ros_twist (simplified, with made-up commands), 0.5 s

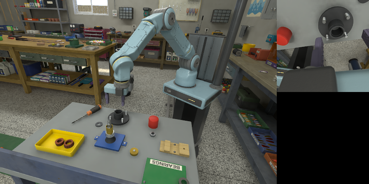R 659 0 137, 2 0 -100, 57 -82 1, 66. Camera 1024 470 505, -63 -63 -46, -72 70 3

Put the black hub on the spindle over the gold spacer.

twist: {linear: {x: -0.062, y: -0.045, z: -0.114}, angular: {x: 0.01, y: 0.01, z: -0.08}}
gripper: {position: 0.066}
